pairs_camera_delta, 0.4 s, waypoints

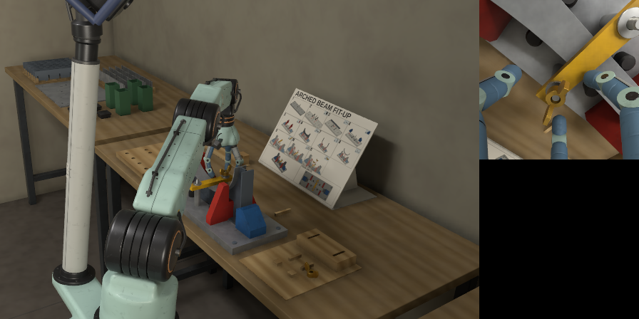R -47 33 1753, -1 93 37, -74 -25 62, 71, tips 0 -52 150, 33 19 151, -34 20 152. Base. Camera 1706, 4 -92 -40

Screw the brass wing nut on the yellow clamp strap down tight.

position x=+2 y=+1 z=-1 grip=+30 thumb thumb_x=+0 thumb_y=-13 thumb_z=-1 index index_x=+14 index_y=+9 index_z=+1 middle middle_x=-14 middle_y=+8 middle_z=+1 | base forward=+0 left=+1 turn_left=+0.0
